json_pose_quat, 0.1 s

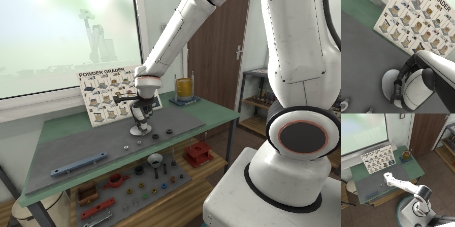R 604 54 22, -1 0 -100, 94 -33 -1, 6, tips 25 47 154, 25 86 156, 9 62 100, -14 58 89, -30 56 80. Base. Camera 56 403 392, 63 -64 -43, -73 -68 -6
{"arm": {"position": [0.604, 0.054, 0.022], "rotation": [0.003, -0.816, -0.577, 0.004], "gripper": 0.006, "thumb": [0.025, 0.047, 0.154], "index": [0.025, 0.086, 0.156], "middle": [0.009, 0.062, 0.100], "ring": [-0.014, 0.058, 0.089], "little": [-0.030, 0.056, 0.080]}, "base": [0.000, 0.000, 0.000]}

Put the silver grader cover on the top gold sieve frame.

{"arm": {"position": [0.604, 0.053, 0.030], "gripper": 0.000, "thumb": [0.024, 0.053, 0.152], "index": [0.026, 0.078, 0.153], "middle": [0.009, 0.062, 0.096], "ring": [-0.014, 0.058, 0.085], "little": [-0.029, 0.057, 0.077]}}
